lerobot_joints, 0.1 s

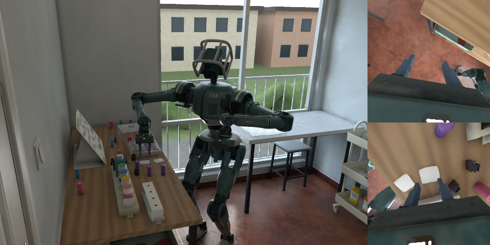R joints 76 59 -93 114 -103 78 8, 401 -250 66, 0 1 -100, 75 -66 0, 44. L joints 85 71 -81 117 78 -87 27, 444 324 198, 25 5 -97, -31 -94 -13, 70. Torso joints 366. Base. Camera 1619 1010 853, -75 -58 -32, -62 79 1
{"right_j1.pos": 75.8, "right_j2.pos": 59.0, "right_j3.pos": -93.5, "right_j4.pos": 113.6, "right_j5.pos": -103.0, "right_j6.pos": 78.4, "right_j7.pos": 7.5, "right_grip.pos": 40, "left_j1.pos": 85.3, "left_j2.pos": 70.9, "left_j3.pos": -81.2, "left_j4.pos": 116.9, "left_j5.pos": 78.3, "left_j6.pos": -86.6, "left_j7.pos": 26.9, "left_grip.pos": 63, "t1.pos": 366.4, "forward.pos": 0.0, "left.pos": 0.0, "turn_left.pos": 0.0}

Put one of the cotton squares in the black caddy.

{"right_j1.pos": 73.7, "right_j2.pos": 57.9, "right_j3.pos": -94.3, "right_j4.pos": 111.8, "right_j5.pos": -104.9, "right_j6.pos": 76.3, "right_j7.pos": 6.9, "right_grip.pos": 40, "left_j1.pos": 85.3, "left_j2.pos": 70.8, "left_j3.pos": -81.2, "left_j4.pos": 116.9, "left_j5.pos": 78.3, "left_j6.pos": -86.6, "left_j7.pos": 26.9, "left_grip.pos": 63, "t1.pos": 366.4, "forward.pos": 0.0, "left.pos": 0.2, "turn_left.pos": 0.0}
